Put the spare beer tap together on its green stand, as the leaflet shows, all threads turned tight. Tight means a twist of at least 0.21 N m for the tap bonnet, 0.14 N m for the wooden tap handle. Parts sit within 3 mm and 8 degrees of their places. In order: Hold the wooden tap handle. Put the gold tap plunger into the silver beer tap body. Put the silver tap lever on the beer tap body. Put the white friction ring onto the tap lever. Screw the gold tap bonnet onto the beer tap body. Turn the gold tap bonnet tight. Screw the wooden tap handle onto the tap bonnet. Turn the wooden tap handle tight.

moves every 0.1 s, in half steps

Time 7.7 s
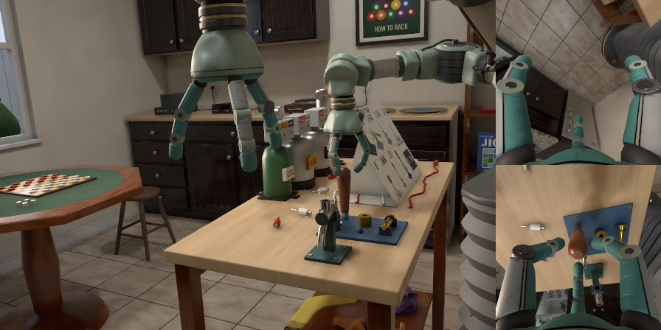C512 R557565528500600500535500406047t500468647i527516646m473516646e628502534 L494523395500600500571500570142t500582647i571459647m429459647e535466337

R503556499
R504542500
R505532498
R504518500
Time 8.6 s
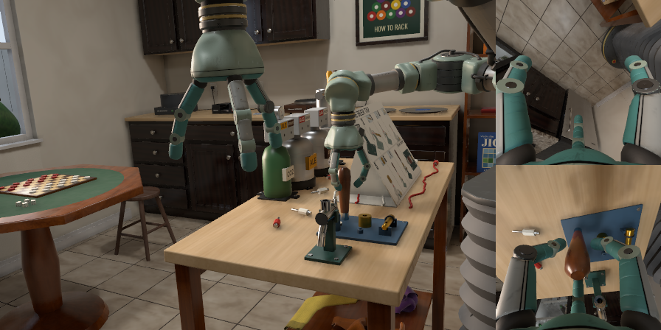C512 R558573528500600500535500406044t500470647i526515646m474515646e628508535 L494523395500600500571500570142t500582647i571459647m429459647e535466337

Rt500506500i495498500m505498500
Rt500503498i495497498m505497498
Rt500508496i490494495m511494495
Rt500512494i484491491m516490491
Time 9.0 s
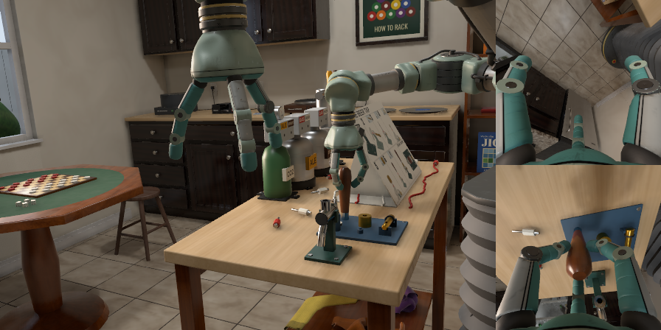C512 R557573528500600500535500406029t500478646i520511646m480512647e628508535 L494523395500600500571500570142t500582647i571459647m429459647e535466337

Ri485492492
Rt500509496i488494494m513493493
Rt500507497i491496496m510494495
hold
Ri491495496
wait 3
L503496499502500501500
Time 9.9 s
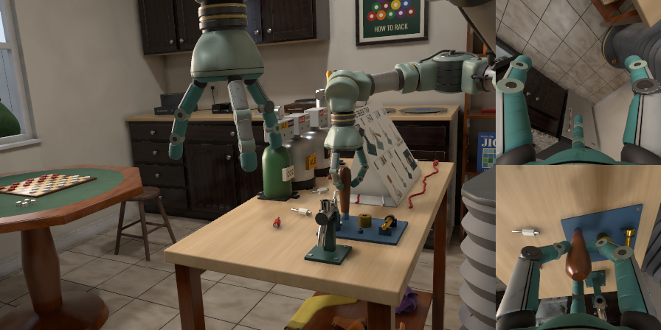C512 R557573528500600500535500406028t500478646i519510646m481511646e628508535 L494523395500600500571500570142t500582647i571459647m429459647e535466337

L502498496504500502500
L501498494506500501500
L498498488510502502500
L497498486513502501500e503516477
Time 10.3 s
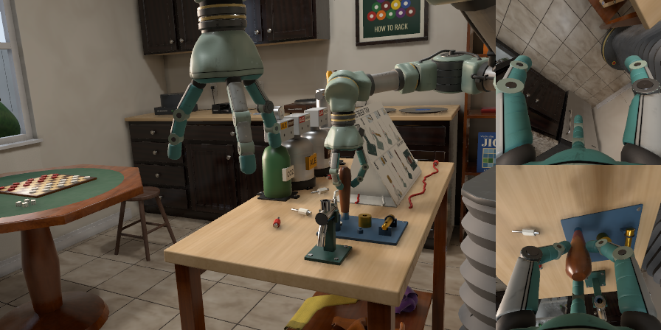C512 R557573528500600500535500406028t500478646i519510646m481511646e628508535 L494523394500600502571499570142t500582647i571459647m429459647e536467335

L494500484516502503500e504522471
L494502484518502503500e503528467
L492504483522504505500e502538460
L491506485526506505500e502546455
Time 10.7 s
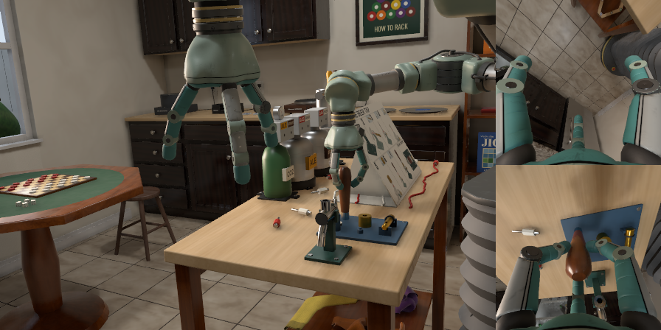C512 R557573528500600500535500406028t500478646i519510646m481511646e628508535 L492524392498599513572492568142t500582647i571459647m429459647e537472328

L490508489528508506500e502552455
L490510493531508504500e499560456
L489512500533510505500e497568457
L490512509536512507500e493576460
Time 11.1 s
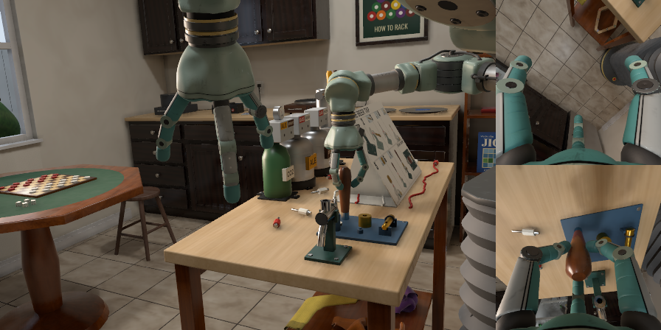C512 R557573528500600500535500406028t500478646i519510646m481511646e628509535 L490526391497596529576483563142t500582647i571459647m429459647e537481320

L490514518537514509500e489582465
L492514529539516510500e484588471
L494514539540516508500e477592482
L498512551541518507500e470596494
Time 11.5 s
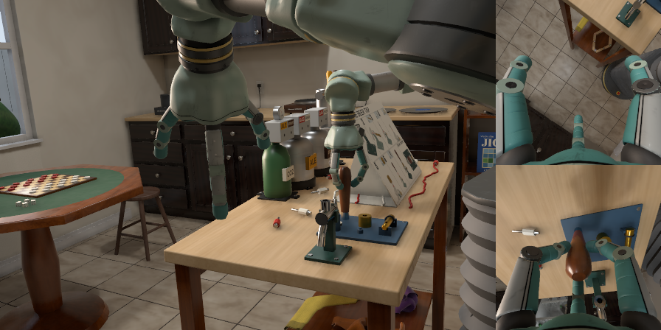C512 R557573528500600500535500406028t500478646i519510646m481511646e628508535 L488528395495587550582475552142t500582647i571459647m429459647e536495315

L503514564540518502500e462600508
L510516578538518497500e454602522
L520518589533516488500e447602538
L533520601528516480500e439602556
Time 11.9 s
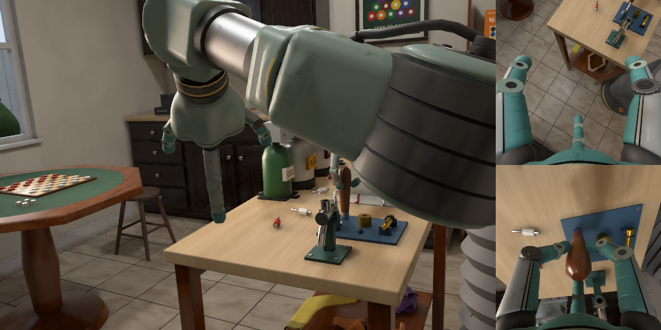C512 R557573528500600500535500406028t500478646i519510646m481511646e628508535 L488530407502574567586464537142t500582647i571459647m429459647e530510316

Re495502496 L545520613521516472500e433592576
L558518623512518466500e427584593
L572510631504520465500e426564612
L587502637496524463500e424546631
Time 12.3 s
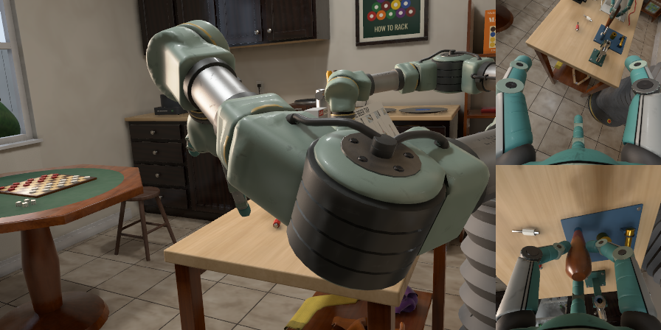C512 R557573528500600500535500406028t500478646i519510646m481511646e628508535 L496534426520566573581447525142t500582647i571459647m429459647e519524329

L597494635486524468500e430520638
L605486630480526472500e436500649
L611478622474524480500e445478648
L614470610471524487500e456462649
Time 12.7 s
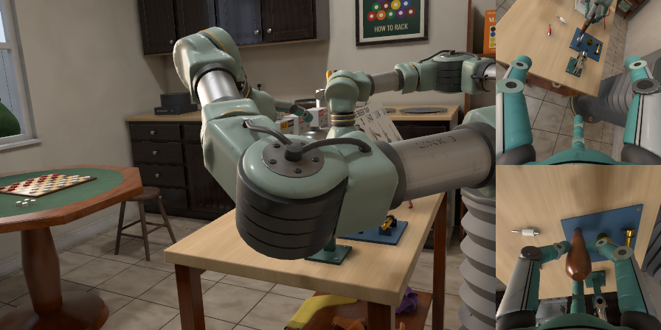C512 R557573528500600500535500406028t500478646i519510646m481511646e628508535 L512533447541567562574436520142t500582647i571459647m429459647e508525351

Re493504497 L613466596467520497500e467442647
L612464585463518504500e480430644
L607464574461514509500e492414640
L602468561461512516500e505402626
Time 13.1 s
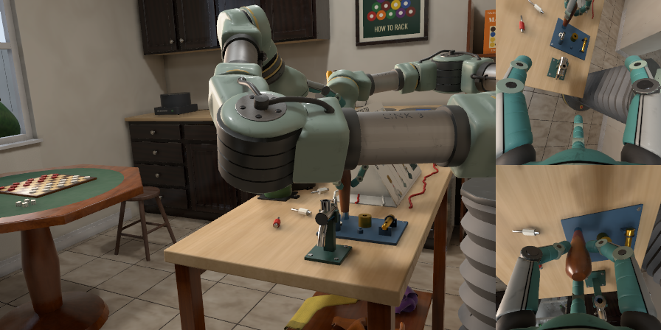C512 R557573528500600500535500406028t500478646i519510646m481511646e628508535 L530528462547577543576440524142t500582647i571459647m429459647e504515374

L595468552463506521500e516398616
L587470540463502525500e526396607
L578472531466498529500e534398597
L569476523467496531500e541400587
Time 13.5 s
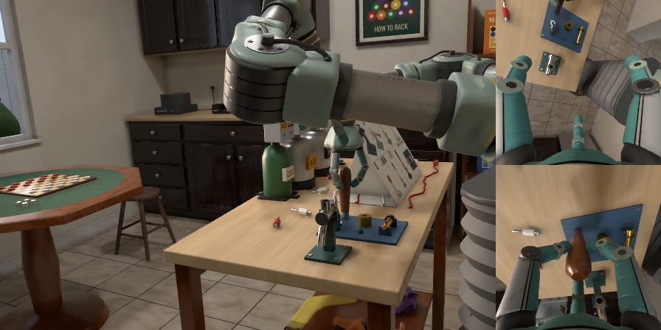C512 R557573528500600500535500406028t500478646i519510646m481511646e628509535 L544524469538589524583456534142t500582647i571459647m429459647e507498391

Rm510493495 L558478516471494531500e546404574
L549480512473492532500e549412564
L541480507478490532500e551418554
L533482503480490531500e549426547
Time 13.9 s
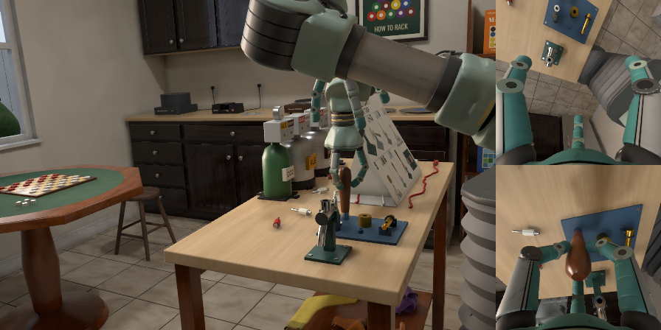C512 R558573528500600500535500406028t500478646i519510646m480511646e628509535 L552521471521597510588477543142t500582647i571459647m429459647e515483402

L528482501484488528500e547436538
L522484501487490525500e542446533
L517486501489490519500e536456527
L513488499493492517500
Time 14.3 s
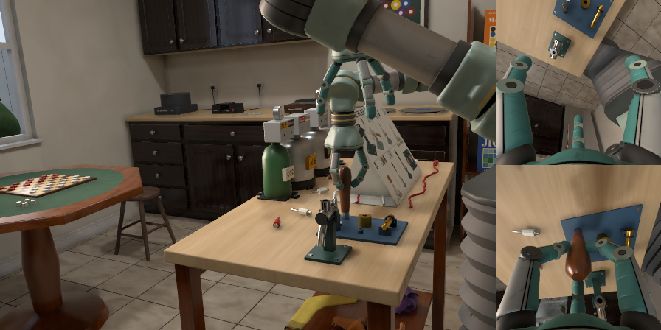C512 R558573528500600500535500406028t500478646i519510646m480511646e628509535 L555519471506600503587494549142t500582647i571459647m429459647e522473407

L510492498494494513500
hold
L503496497498498504500
hold
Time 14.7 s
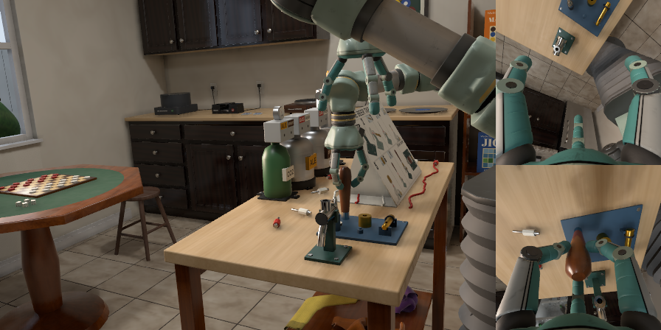C512 R558573528500600500535500406028t500478646i519510645m480511646e628509535 L556518471500600500586500552142t500582647i571459647m429459647e525470409

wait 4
L503498497
L506496496
hold
hold
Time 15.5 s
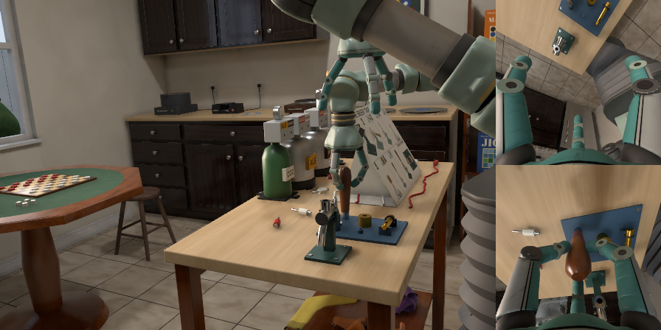C512 R558573528500600500535500406028t500478646i519510646m480511646e628509535 L556518471500600500586500552142t500582647i571459647m429459647e525470409

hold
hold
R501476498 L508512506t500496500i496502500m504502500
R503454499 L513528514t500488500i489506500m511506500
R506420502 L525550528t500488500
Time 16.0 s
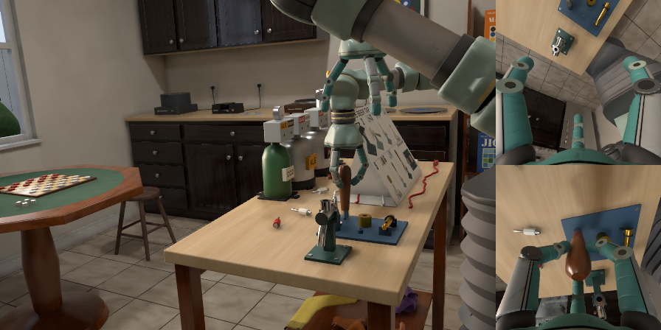C512 R558571528500600500535500406028t500478646i519510645m480511646e628507534 L557520472500600500586500552138t500577647i567461647m433461647e525471410

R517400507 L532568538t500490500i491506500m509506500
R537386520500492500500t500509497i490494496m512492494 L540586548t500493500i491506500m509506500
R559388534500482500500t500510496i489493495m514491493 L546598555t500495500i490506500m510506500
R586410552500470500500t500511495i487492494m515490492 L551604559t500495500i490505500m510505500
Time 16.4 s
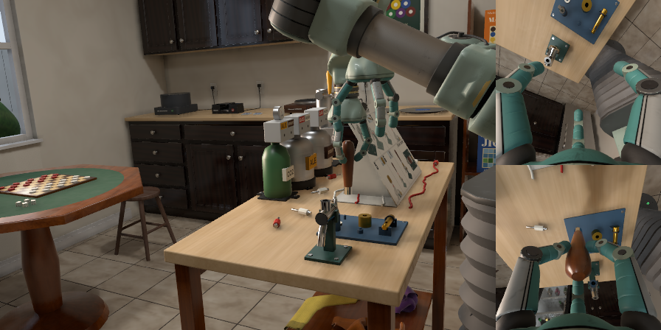C512 R562555531500600500538500408027t500479646i519510646m480510646e633496534 L562532479500600500586500552111t500566647i554469647m446469647e525478420

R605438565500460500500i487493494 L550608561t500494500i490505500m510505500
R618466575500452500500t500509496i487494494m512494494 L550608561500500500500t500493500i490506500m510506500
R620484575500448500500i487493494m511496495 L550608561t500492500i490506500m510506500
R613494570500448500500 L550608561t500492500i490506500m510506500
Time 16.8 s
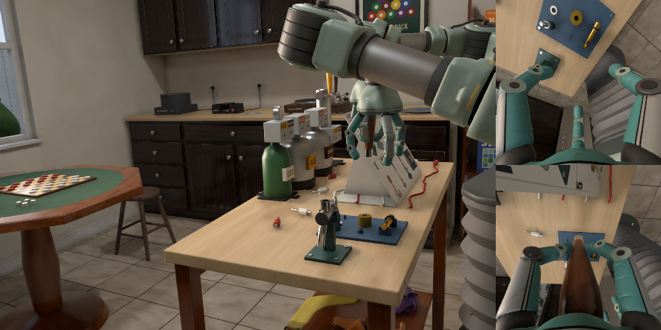C512 R576547541500600500556500417020t500482644i517510645m484506644e650491539 L569548488500600500586500552092t500559647i544474647m456474647e528488433

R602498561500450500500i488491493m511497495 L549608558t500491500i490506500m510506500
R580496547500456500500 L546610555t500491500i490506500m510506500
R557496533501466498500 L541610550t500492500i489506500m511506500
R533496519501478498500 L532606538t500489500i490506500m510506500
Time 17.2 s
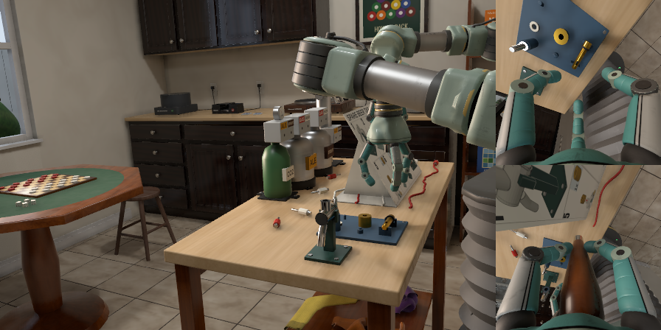C512 R593547552499600500578500437020t500482645i517508645m485507644e664491542 L577568499500600499586500552064t500547647i532482647m468482647e534500445

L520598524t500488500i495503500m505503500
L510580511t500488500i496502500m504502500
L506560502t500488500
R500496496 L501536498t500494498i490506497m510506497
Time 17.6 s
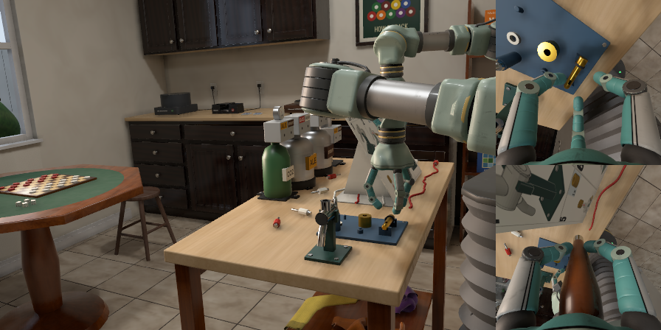C512 R595547553500600500581500441020t500482645i517508645m485508644e665491542 L580583503500600499586500552045t500533647i525485647m475485647e537510449

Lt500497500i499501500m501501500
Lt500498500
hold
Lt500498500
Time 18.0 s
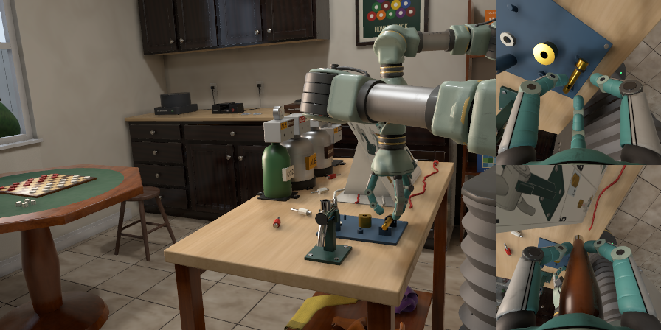C512 R595547553500600500580500441020t500482645i517508645m485508644e665491542 L580585503500600500586500552040t500529647i524487647m476487647e537512449

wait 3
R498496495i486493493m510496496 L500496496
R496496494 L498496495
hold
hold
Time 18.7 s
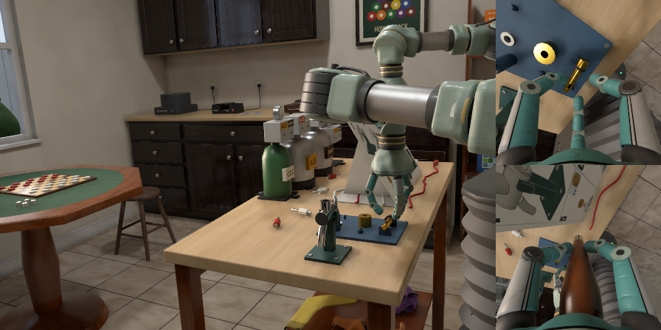C512 R595547553500600500580500441020t500482645i517508645m485508644e665491542 L580585503500600500586500552040t500528647i524486647m476486647e536511449

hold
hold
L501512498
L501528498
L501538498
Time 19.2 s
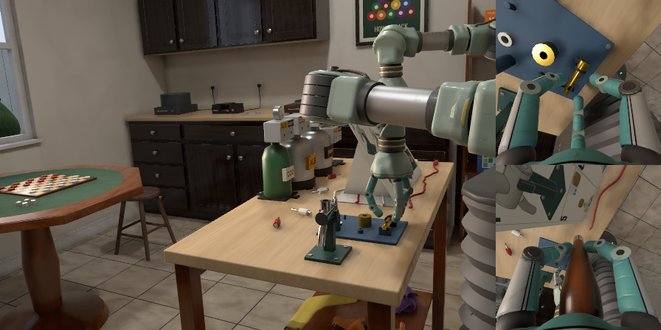C512 R595547553500600500580500441020t500482645i517508645m485508644e665491542 L580587503500600500586500552040t500528647i524486647m476486647e536513449

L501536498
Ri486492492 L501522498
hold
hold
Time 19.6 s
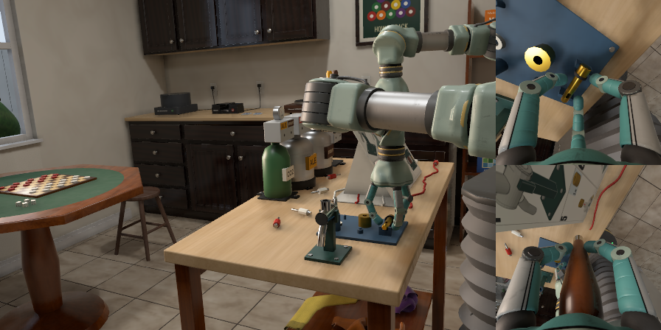C512 R595547553500600500580500441020t500482645i517508645m485508644e665491542 L580592503500600500586500552040t500528647i524486647m476486647e537516450

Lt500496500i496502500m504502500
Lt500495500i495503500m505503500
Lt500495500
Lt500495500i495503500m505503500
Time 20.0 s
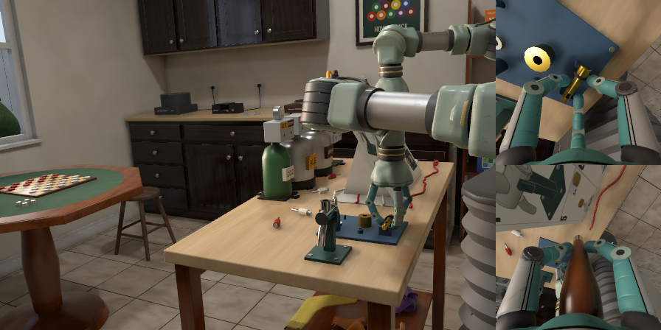C512 R595547553500600500580500441020t500482645i517508645m485508644e665491542 L580592503500600500586500552030t500523647i520489647m480489647e537516450

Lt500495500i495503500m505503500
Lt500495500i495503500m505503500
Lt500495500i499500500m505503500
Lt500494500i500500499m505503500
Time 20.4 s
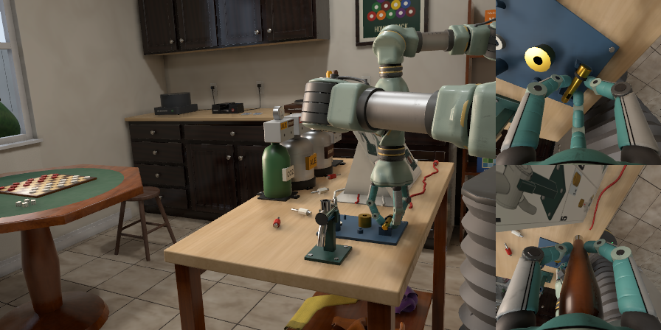C512 R595547553500600500580500441020t500482645i517508645m485508644e665491542 L580591503500600500586500552021t500518647i518489648m486492647e537516450

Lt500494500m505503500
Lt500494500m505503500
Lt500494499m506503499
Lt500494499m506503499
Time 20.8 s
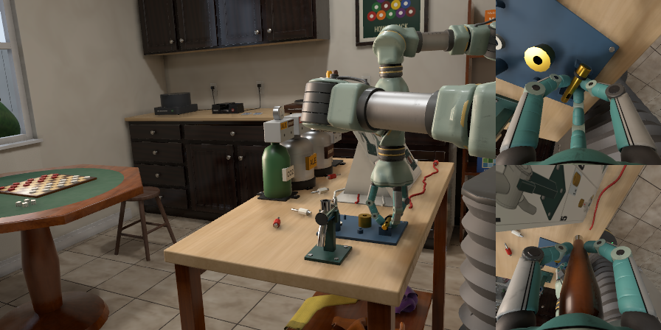C512 R595547553500600500580500441020t500482645i517508645m485508644e665491542 L580592503500600500586500552014t500512647i519489647m490495647e537516450

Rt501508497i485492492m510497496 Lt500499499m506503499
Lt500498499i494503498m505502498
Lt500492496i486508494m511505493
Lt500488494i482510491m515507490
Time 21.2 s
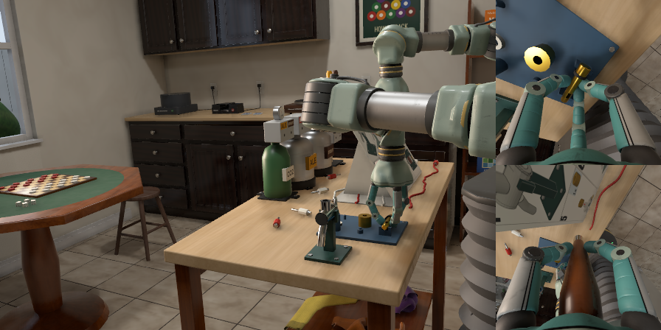C512 R595547553500600500580500441020t500482645i517509645m485508644e665491542 L580592503500600500586500552009t500509646i518490647m494498646e537516450

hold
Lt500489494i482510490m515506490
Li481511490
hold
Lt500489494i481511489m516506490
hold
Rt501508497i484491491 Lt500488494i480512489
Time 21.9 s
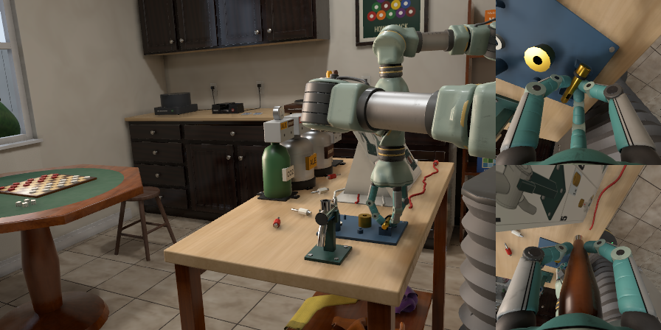C512 R595547553500600500580500441020t500482645i517509645m485508644e665491542 L580592503500600500586500552007t500508645i518490647m494498646e537516450

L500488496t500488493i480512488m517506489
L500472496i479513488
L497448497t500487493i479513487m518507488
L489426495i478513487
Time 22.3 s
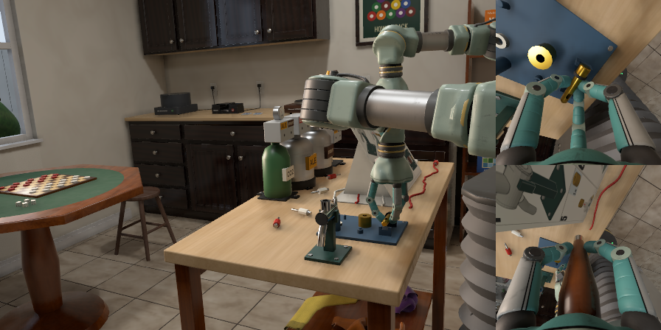C512 R595547553500600500580500441020t500482645i517509645m485508645e665491542 L580590503500600500586500552007t500508645i518490647m494498646e536514450

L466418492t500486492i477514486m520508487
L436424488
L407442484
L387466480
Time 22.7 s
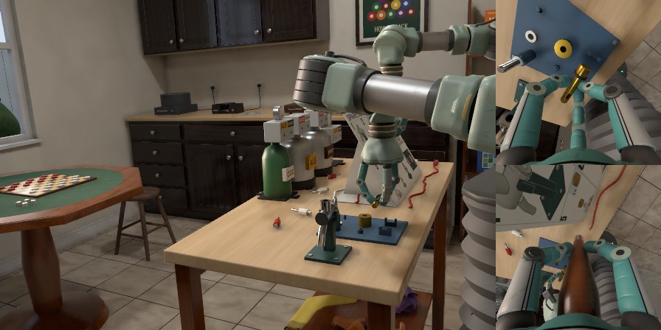C512 R595547553500600500580500441020t500482645i517509645m485508645e665491542 L572577502500600500586500552007t500507645i518490647m494498646e532505444

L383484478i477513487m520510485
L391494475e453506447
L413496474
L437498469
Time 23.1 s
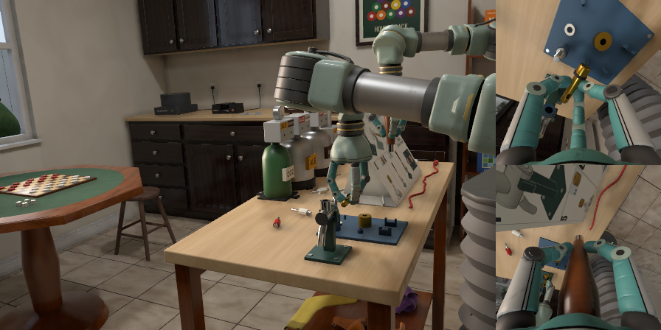C512 R595547553500600500580500441020t500482645i517509645m485508645e665491542 L556575499500600500586500552007t500508645i518490647m494498646e524505435

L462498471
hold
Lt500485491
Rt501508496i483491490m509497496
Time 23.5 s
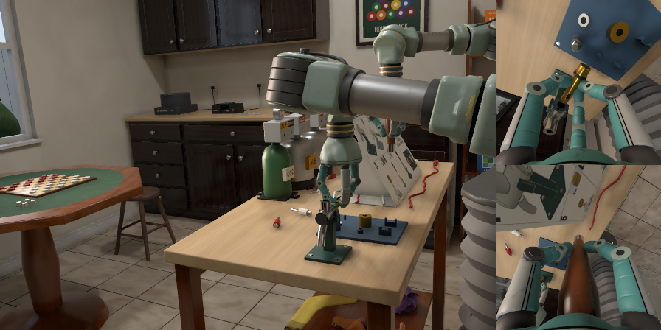C512 R595547553500600500580500441020t500482645i517509645m485508645e665491542 L549575495500600500586500552007t500507645i518490647m494498646e521505431

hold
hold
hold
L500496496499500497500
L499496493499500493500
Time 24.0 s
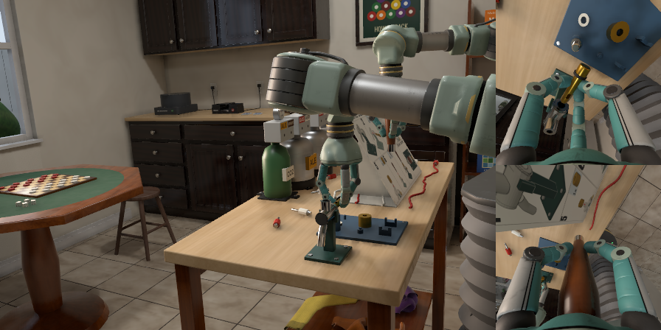C512 R595547553500600500580500441020t500482645i517509645m485508645e665491542 L549575495501600499586500552007t500507645i518490647m494498646e521505431

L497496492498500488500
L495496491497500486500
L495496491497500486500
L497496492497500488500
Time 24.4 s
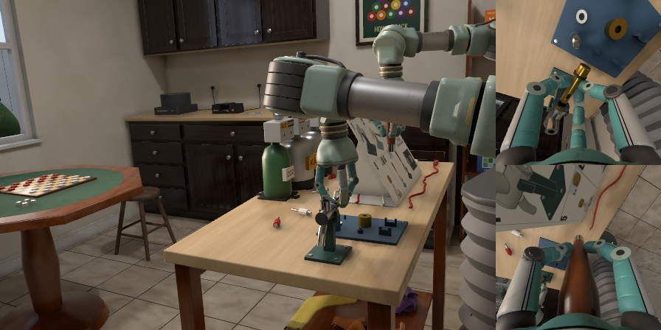C512 R595547553500600500580500441020t500482645i517509645m485508645e665491542 L549575494508600498585494552007t500507645i518490647m494498646e520506430

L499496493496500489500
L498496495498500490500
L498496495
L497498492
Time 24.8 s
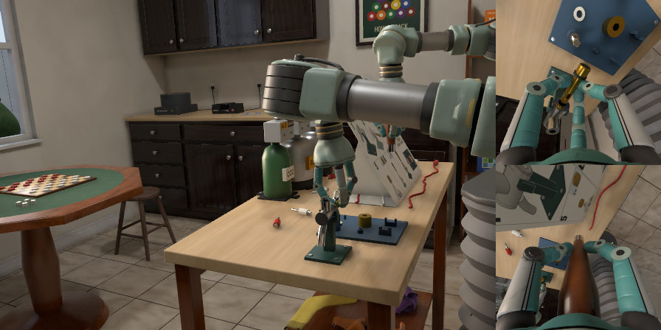C512 R595547553500600500580500441020t500482645i517509645m485508645e665491542 L548575494513599496585491552007t500507645i518490647m494498646e519507429

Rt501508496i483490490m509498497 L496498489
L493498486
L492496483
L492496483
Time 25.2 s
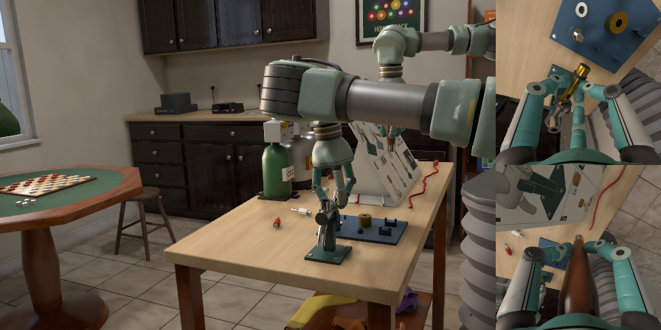C512 R595547553500600500580500441020t500483645i516509645m484509645e665491542 L547575492513599497585491552007t500507645i518490647m494498646e518507428

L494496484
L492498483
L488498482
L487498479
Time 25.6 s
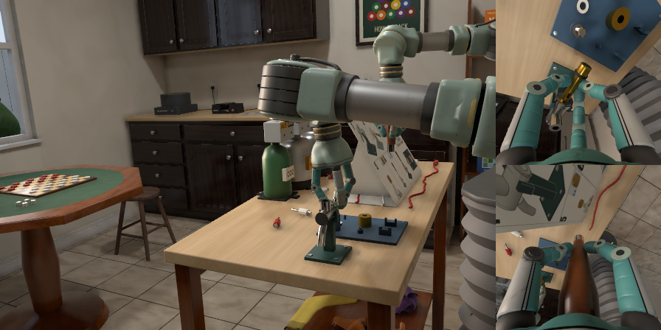C512 R595547553500600500580500441020t500483645i516509645m484509645e665491542 L547575491513599497585490551007t500508645i518491647m495499645e517507426

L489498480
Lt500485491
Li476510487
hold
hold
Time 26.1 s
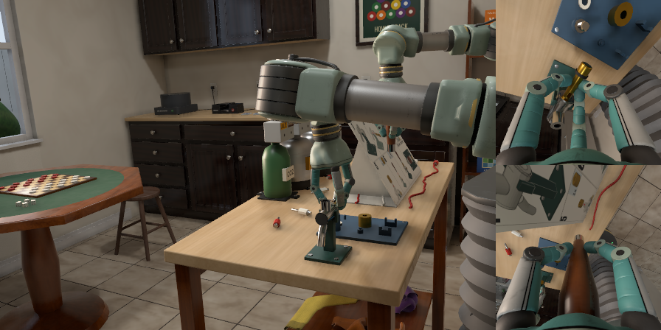C512 R595547553500600500580500441020t500483645i516509645m484509645e665491542 L546575490513599497585490551007t500508646i519492646m495499645e516507424

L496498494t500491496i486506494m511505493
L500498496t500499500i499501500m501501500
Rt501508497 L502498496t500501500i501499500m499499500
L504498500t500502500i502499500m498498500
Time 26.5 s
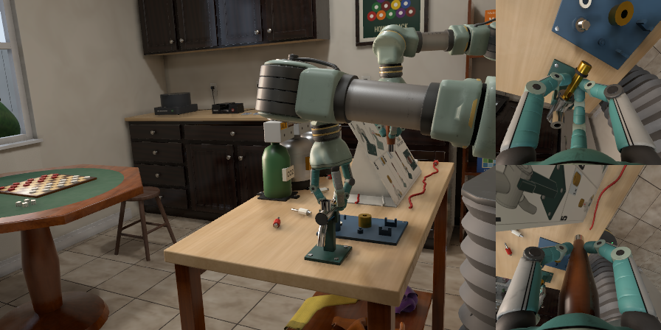C512 R595547553500600500580500441020t500482645i516509645m484509645e665491542 L546575489513599497585490552011t500510647i521492647m493498646e517507424

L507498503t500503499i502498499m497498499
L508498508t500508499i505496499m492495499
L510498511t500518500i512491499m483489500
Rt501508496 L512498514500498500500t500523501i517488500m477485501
